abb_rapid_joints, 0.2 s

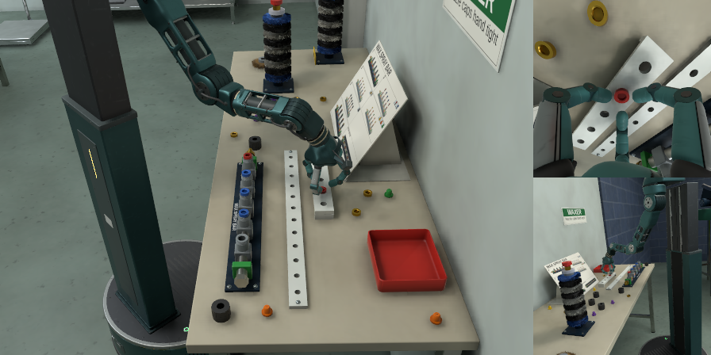R joints 76 30 64 27 -64 134, 251 -491 45, 0 0 -100, -81 58 0, 34, tips 0 -25 137, 22 12 137, -22 13 136. Torso joints 735. Base. Camera -594 -1270 895, 52 63 -58, 75 -66 -3
MoveAbsJ [75.7,29.9,64.4,27.3,-64.4,134.4], vmax, fine, tool0;
g_MoveTo 33.7;
Set_thumb [0.0,-24.9,136.5];
Set_index [21.6,12.5,136.6];
Set_middle [-22.1,12.8,136.5];
Set_torso [734.8];
Set_base [0.0,0.0,0.0];

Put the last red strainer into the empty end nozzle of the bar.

MoveAbsJ [75.8,29.9,61.5,28.0,-61.9,132.8], vmax, fine, tool0;
g_MoveTo 34.2;
Set_thumb [0.0,-24.8,136.5];
Set_index [21.4,12.6,136.6];
Set_middle [-22.5,12.8,136.0];
Set_base [-0.2,0.0,0.0];
